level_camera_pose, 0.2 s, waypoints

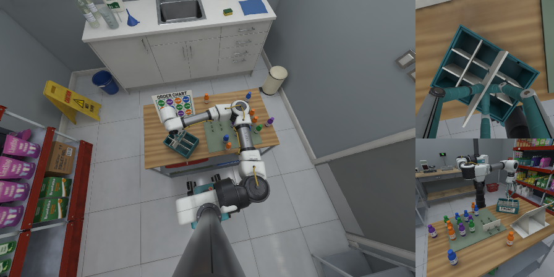R -203 911 370, 0 100 -1, 85 0 -52, 0, tips 0 -7 199, 4 4 199, -4 4 198. Base. Camera 1855, 0 93 37, 100 0 0
R449728342500600499585500448000t500500500i500500500m500500500 B500500500

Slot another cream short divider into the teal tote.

R449729342500600500585500448022t501521492i481481489m520486490
